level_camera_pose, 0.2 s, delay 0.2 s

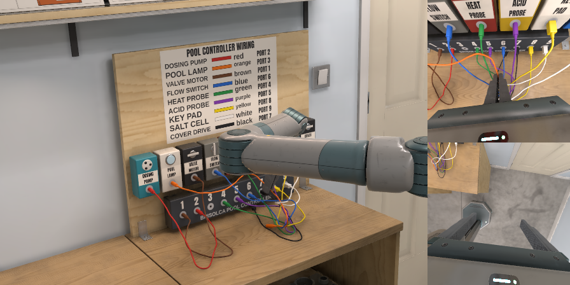R 765 223 1730, 0 100 0, 85 0 53, 128. L 138 660 1677, -27 91 32, 77 0 64, 3. Base. Camera 783, -2 29 96, 100 5 0
R691556683500600500585500553128 L535665669473591532577500564003 B500500500

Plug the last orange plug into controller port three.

L535659666472591532576500565000
